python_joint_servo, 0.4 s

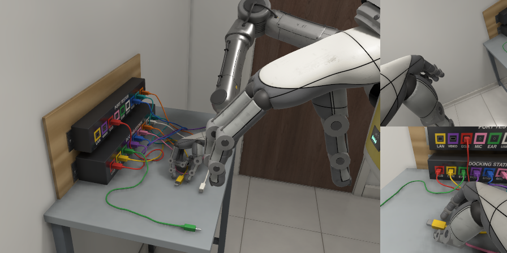R joints 97 53 -113 117 -157 45 -26, 609 -95 17, 17 55 -82, 96 -28 0, 13, tips 15 30 134, 16 71 135, 7 47 80, -11 43 72. L joints 100 109 -66 109 -77 82 -154, 462 403 396, 0 0 -100, -100 0 0, 104, tips 9 10 133, 25 -112 135, 6 -113 135, -11 -113 131. Torso joints 673. Base. Camera 535 696 585, 6 -89 -46, -100 -8 4
right.servo_j([1.690, 0.925, -1.974, 2.050, -2.736, 0.794, -0.454])
right.gripper.move(0.013)
right.move_thumb(0.015, 0.030, 0.134)
right.move_index(0.016, 0.071, 0.135)
right.move_middle(0.007, 0.047, 0.080)
right.move_ring(-0.011, 0.043, 0.072)
left.servo_j([1.753, 1.905, -1.151, 1.898, -1.348, 1.435, -2.685])
left.gripper.move(0.104)
left.move_thumb(0.009, 0.010, 0.133)
left.move_index(0.025, -0.112, 0.135)
left.move_middle(0.006, -0.113, 0.135)
left.move_ring(-0.011, -0.113, 0.131)
torso.move(0.673)
base.move(0.000, 0.000, 0.000)

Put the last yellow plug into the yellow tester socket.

right.servo_j([1.688, 0.923, -1.973, 2.049, -2.738, 0.795, -0.453])
right.gripper.move(0.003)
right.move_thumb(0.016, 0.037, 0.134)
right.move_index(0.017, 0.064, 0.136)
right.move_middle(0.006, 0.047, 0.079)
right.move_ring(-0.011, 0.043, 0.071)
left.servo_j([1.753, 1.904, -1.151, 1.897, -1.349, 1.435, -2.685])
